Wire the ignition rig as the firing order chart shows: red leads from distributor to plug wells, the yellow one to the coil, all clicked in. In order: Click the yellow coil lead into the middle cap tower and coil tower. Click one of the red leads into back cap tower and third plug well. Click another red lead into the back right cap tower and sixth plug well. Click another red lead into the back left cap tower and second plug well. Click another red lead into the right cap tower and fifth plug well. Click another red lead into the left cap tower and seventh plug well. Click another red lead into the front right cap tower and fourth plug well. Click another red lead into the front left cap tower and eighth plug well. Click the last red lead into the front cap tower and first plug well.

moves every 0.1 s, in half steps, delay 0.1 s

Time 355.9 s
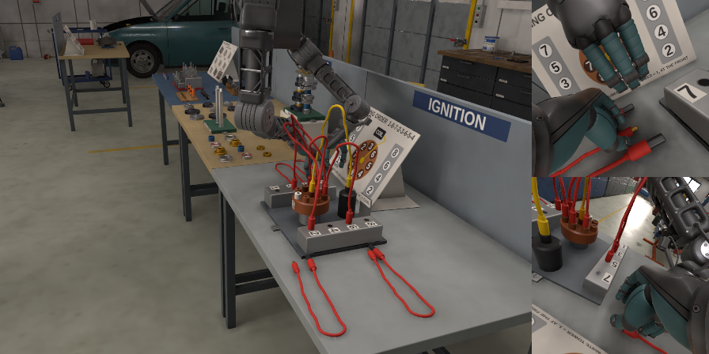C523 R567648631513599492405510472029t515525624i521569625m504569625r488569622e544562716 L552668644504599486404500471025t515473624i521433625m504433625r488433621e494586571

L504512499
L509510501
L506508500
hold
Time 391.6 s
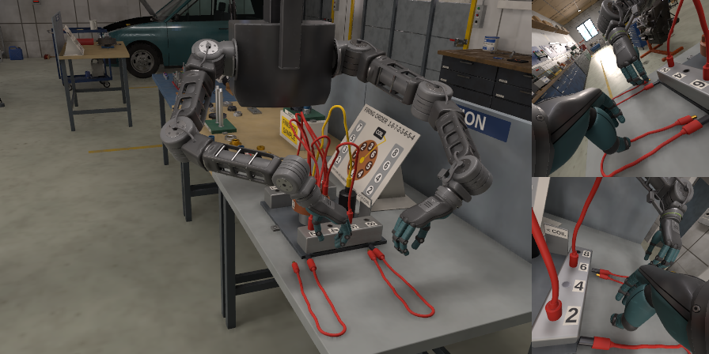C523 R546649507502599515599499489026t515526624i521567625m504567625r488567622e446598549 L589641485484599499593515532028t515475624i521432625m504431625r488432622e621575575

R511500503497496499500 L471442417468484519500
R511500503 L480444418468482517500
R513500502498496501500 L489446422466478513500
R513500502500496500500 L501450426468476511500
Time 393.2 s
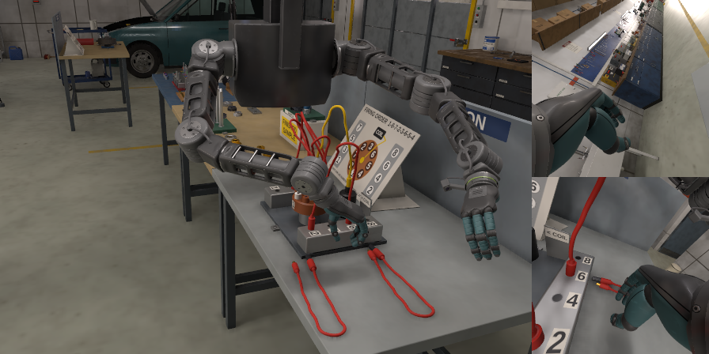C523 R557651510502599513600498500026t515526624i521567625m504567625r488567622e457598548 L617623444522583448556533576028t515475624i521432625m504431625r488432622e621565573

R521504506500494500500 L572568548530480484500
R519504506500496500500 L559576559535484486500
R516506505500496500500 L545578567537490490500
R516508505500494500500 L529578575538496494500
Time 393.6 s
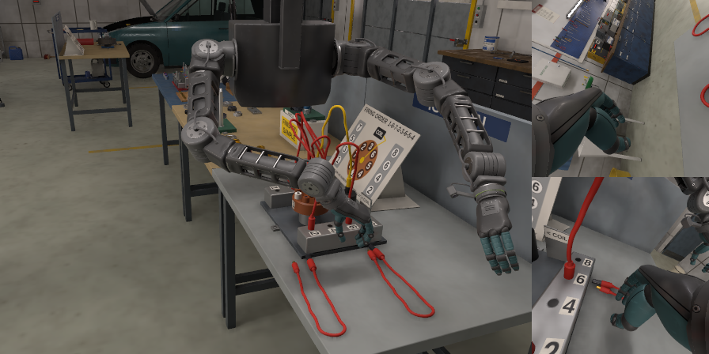C523 R561652511502599513600498503026t515526624i521567625m504567625r488567622e461598548 L630637455536588470548510587028t515475624i521432625m504431625r488432622e622561573

R518506505501494502500 L518578580539504496500
R521506506 L505574585538510500500
R519506506501496502500 L492568585538514507500
R517508507500496500500 L479562585535518510500
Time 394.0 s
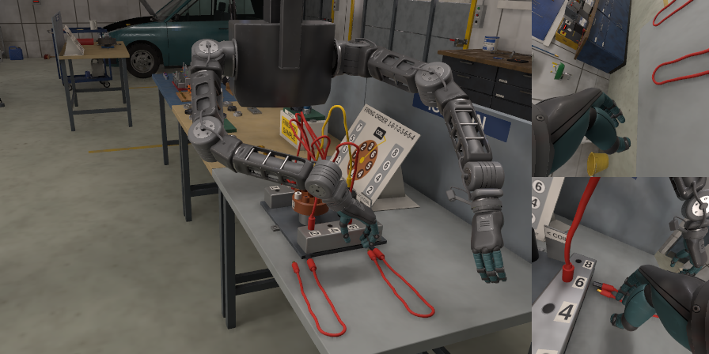C523 R565653512500599513600499506026t515526624i521567625m504567625r488567622e466597548 L633652472537593492551487585028t515475624i521432625m504431625r488432622e626563576

R517508507500494500500 L468556582532522513500
R516510505502496499500 L460546578528526516500
R517510507503496501500 L454536572523528520500
R517510507503496501500 L452526564519528521500
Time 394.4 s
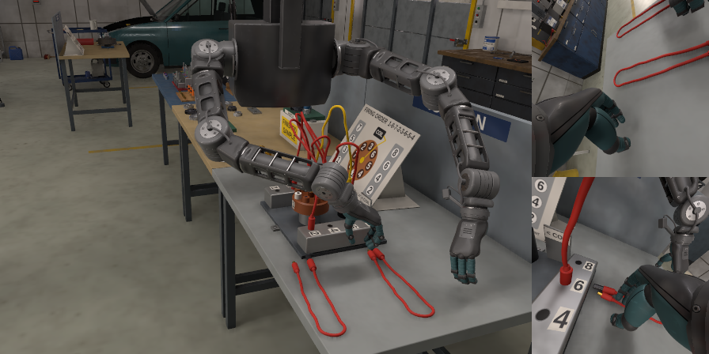C523 R568655513500599514600499510026t515526624i521567625m504567625r488567622e471597549 L626663489528596507566476571028t515475624i521432625m504431625r488432622e630567580

R517508507501496502500 L445518558516530524500
R515510508500496500500 L443510552514532525500
R515510508500496500500 L440504543511532526500
R515514508503496501500 L440498534506530525500
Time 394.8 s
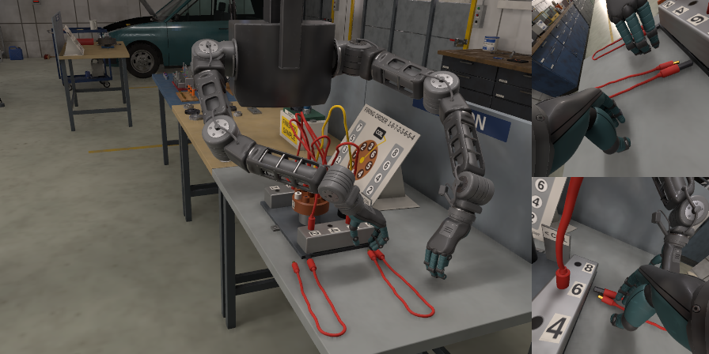C523 R572657515499599515599499513026t515526624i521567625m504567625r488567622e475597550 L615666501514598512583481553028t515475624i521432625m504431625r488432622e632571583

R515512508 L441492526502528527500
R515512508 L444488516500526525500
R514512510 L450488502500522519500
R511514509500498500500 L458492486500514513500
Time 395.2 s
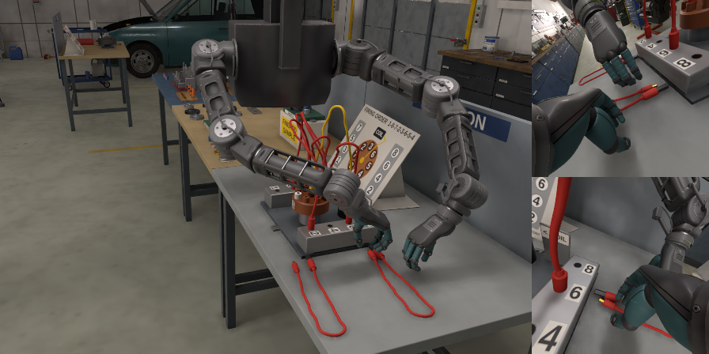C523 R575659517498599516599500514026t515526624i521567625m504567625r488567622e479597551 L601664505499599512594497534028t515475624i521432625m504431625r488432622e631575583

R506510506 L472496480500508506500
R505504503
L497500497
hold
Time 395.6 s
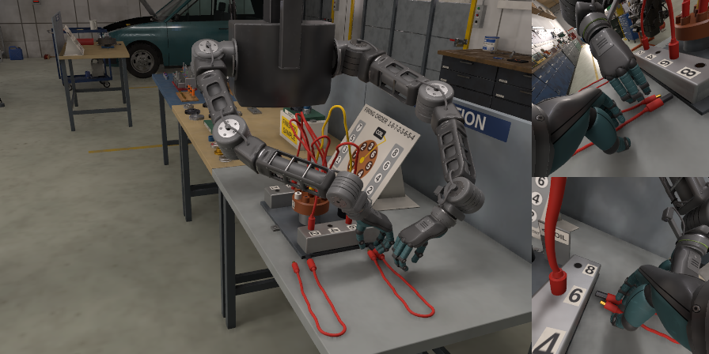C523 R576661517498599516599500515026t515526624i521567625m504567625r488567622e481597552 L597664503496599512595500530028t515475624i521432625m504431625r488432622e627576580

R500500500
hold
hold
hold
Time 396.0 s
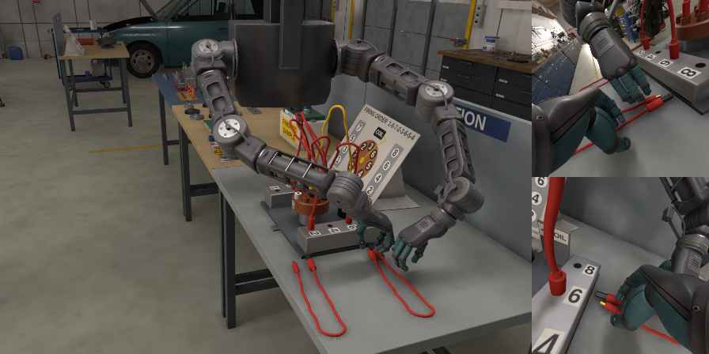C523 R576661518498599516599500515026t515526624i521567625m504567625r488567622e481597552 L597664503496599512595500531028t515475624i521432625m504431625r488432622e627576580

R498502501
hold
hold
hold
R501514502500498500500e505492496
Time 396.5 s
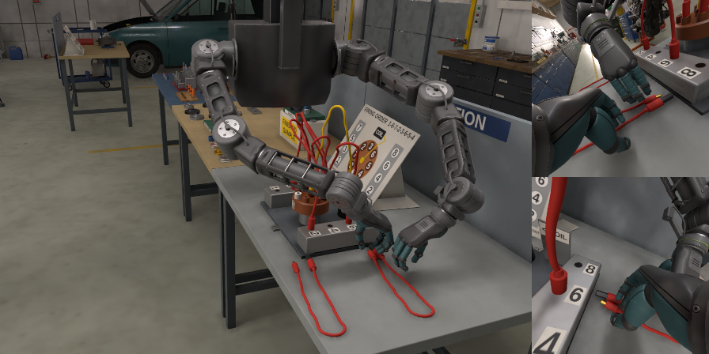C523 R576661518498599516599500515026t515526624i521567625m504567625r488567622e480597552 L597664503496599512595500531028t515475624i521432625m504431625r488432622e627576580

R501528504502496499500e514488498
R504530505e519492500
R510522505500498500500e522494503
R519516506e527492506
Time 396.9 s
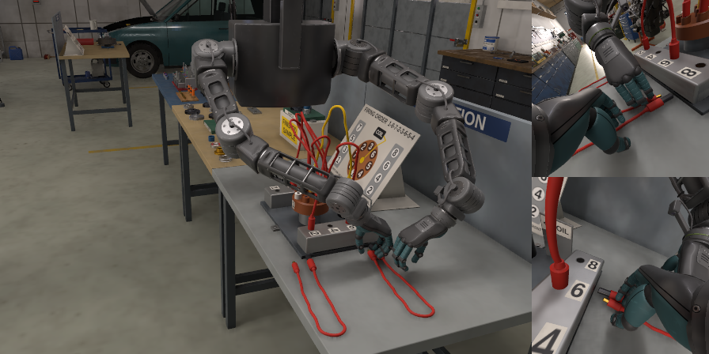C523 R576666518497598517599500517026t515526624i521567625m504567625r488567622e484595552 L598664503496599512595500531028t515475624i521432625m504431625r488432622e627576580

R523512505e532490508
R509514503m500502501e518496505
R495516504i500502501e502500499
R490518503m500504502e495502497
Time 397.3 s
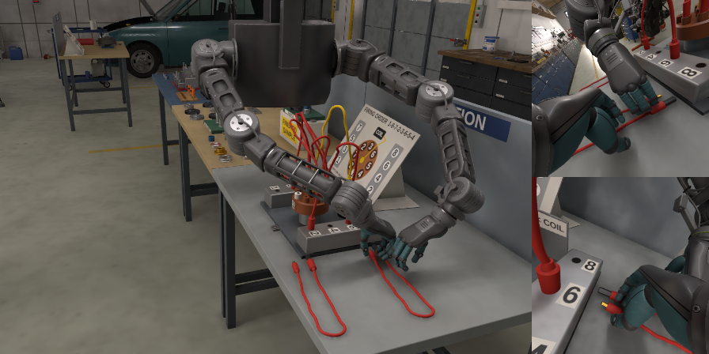C523 R579667519498599517598499517023t515526624i521565625m504564624r488567622e487594552 L598663502496599512595500531028t515475624i521432625m504431625r488432622e627576580

R492518502m500505503
hold
Rm499506503
hold
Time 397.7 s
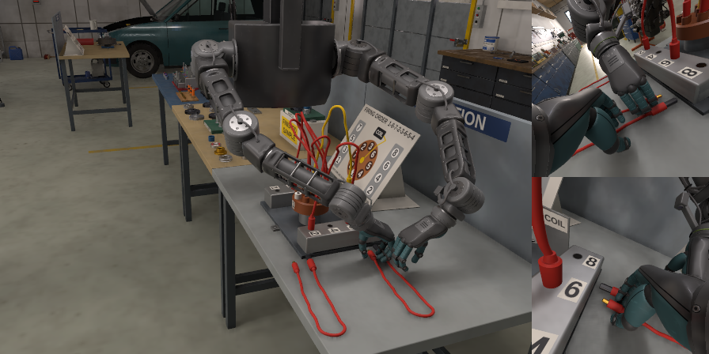C523 R578669518498599516599499517025t515526624i521567626m504565625r488567622e486594552 L597663502496599512595500531028t515475624i521432625m504431625r488432622e627576580

hold
hold
hold
R500506506t500505500i500494500m501495500r500495500
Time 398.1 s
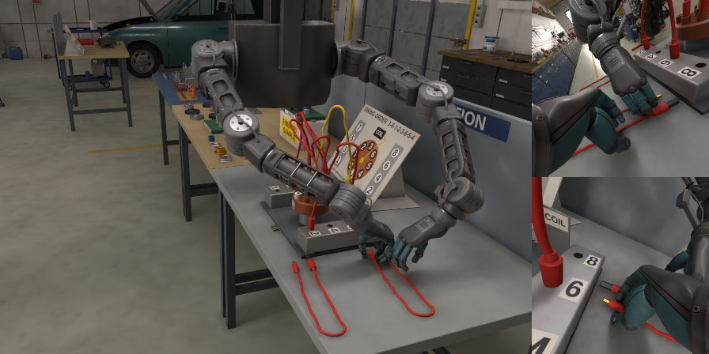C523 R578669519498599516598499517026t515526624i521567626m503567626r488567622e487594552 L598663502496599512595500531028t515475624i521432625m504431625r488432622e627576580

R500508506m501494500e504494501
Ri500494499m500494499r500495500
R497508503t500504500i500493500m500495500r500495500
Rt500503500m500495500r500495500
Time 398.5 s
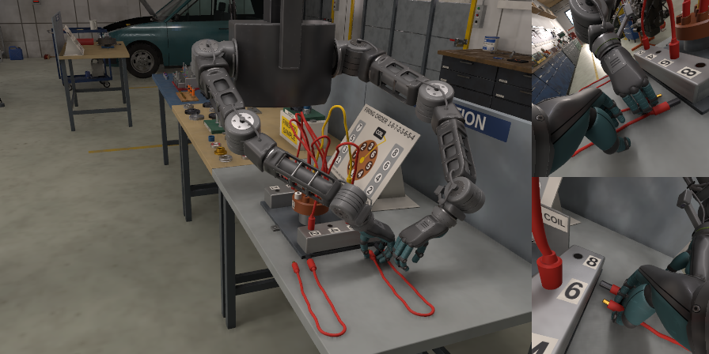C523 R579669519498599516598499517014t515531624i521560625m504561625r488561622e487593552 L598663503496599512595500531028t515475624i521432625m504431625r488432622e627576580

Rt500499500i500499500r500495500
Rt500502500i500497499m500499500r500493500
R493506504t501511497i499492497m500498499r500494500
R495500504t502520494i499487496m500496498
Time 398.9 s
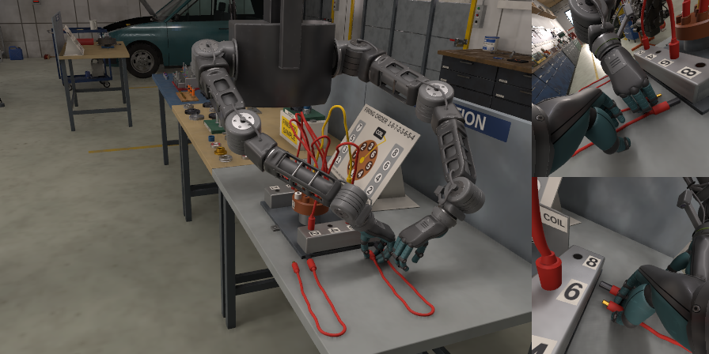C523 R579669519498599516598499517012t515531625i521558626m504559625r487554622e487593552 L598663503496599512595500531028t515475624i521432625m504431625r488432622e627576580

R495492504t503525491i499485494m500494497
hold
Ri499485494
Rr500498499
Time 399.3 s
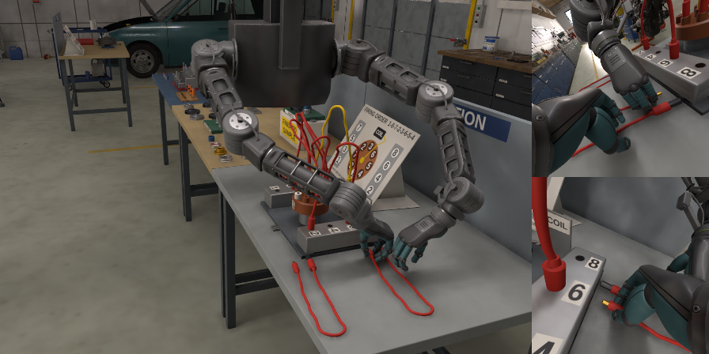C523 R578668520497599517598500517010t515533624i521557626m503558625r487554622e486593551 L598663503496599512595500531028t515475624i521432625m504431625r488432622e627576580

hold
hold
hold
R502504499m501494498
R502510499t502516494i499490496m501497498r500501500
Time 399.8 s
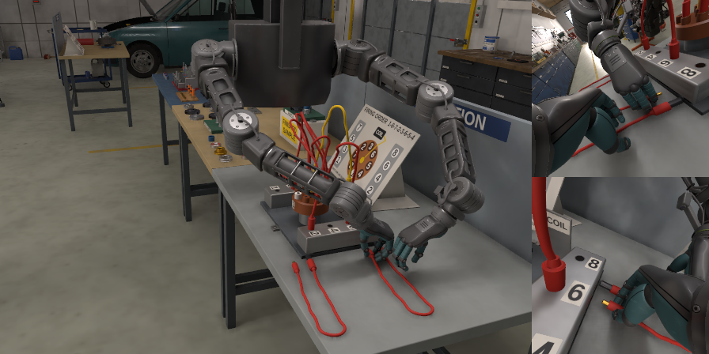C523 R579669520497599517598500517010t515533624i521558626m504558625r487554622e486593551 L597663503496599512595500531028t515475624i521432625m504431625r488432622e627576580

Rt501504498i500501499m501504500r500508500
Rt500495500i500508499m500508500r501511500
Rt500493501i500509500m500508501r500509500
Rt500492501i500508500m500507501r501507499
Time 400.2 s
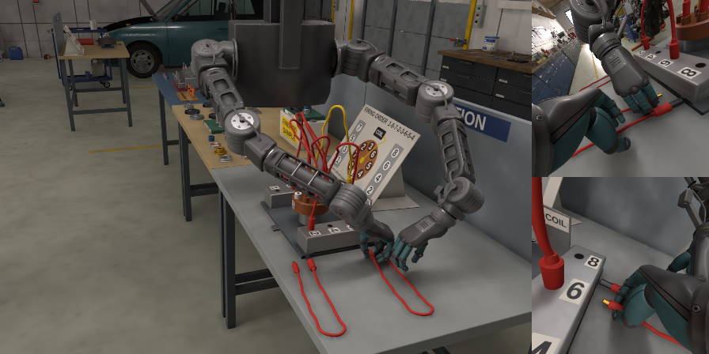C523 R579669520497599516598500517019t515530624i521564625m504564625r488562622e487593552 L597664503496599512595500531028t515475624i521432625m504431625r488432622e627576580

R500492500t500496500i500504500m500505501r500508499
R500482500t500499500i500501500m500505501r500506500
R500472500i500499500m500502500r500502500
R500468500m500499500r500499501
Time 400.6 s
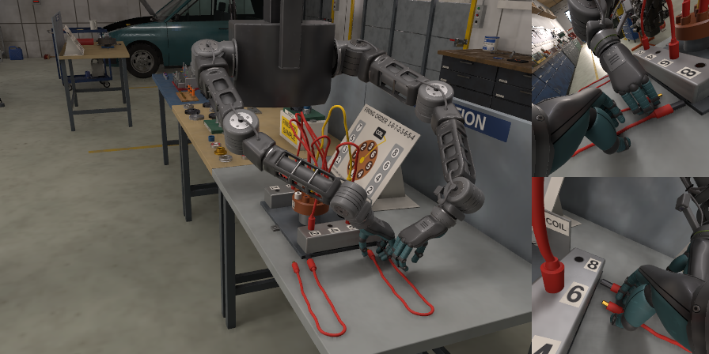C523 R579667520497599517598500517028t515526624i521568625m504569626r488570621e485592551 L597664503496599512595500531028t515475624i521432625m504431625r488432622e627576580

R500476500m500498500r500498500
Rm500498500
R500500500
hold
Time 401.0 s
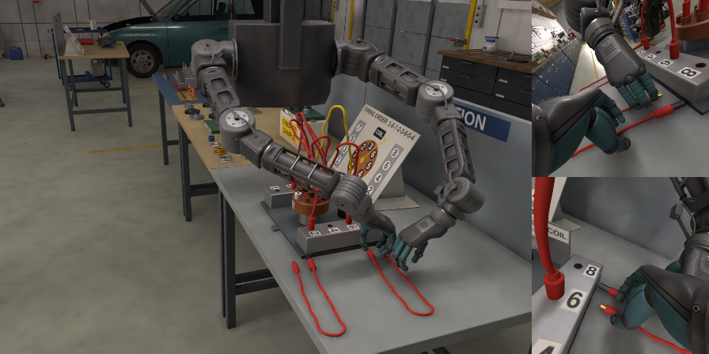C523 R579664520497599516598500517026t515526625i521567625m504567625r488568621e484591549 L597664503496599512595500531028t515475624i521432625m504431625r488432622e627576580

hold
R487504500498502501500e478498490
R479510499496504499500e462500487
R483514499
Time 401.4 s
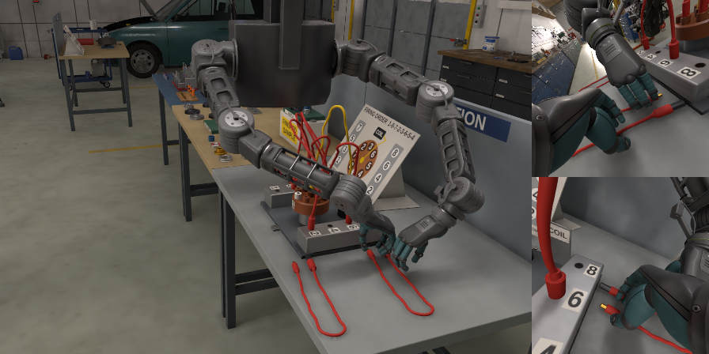C523 R577664520497599515599500516026t515526625i521567625m504567625r488568621e480591548 L598664503496599512595500531028t515475624i521432625m504431625r488432622e627576580

R501516502
R519516506500502500500 L503500501
R523512505
R509510503500500500500
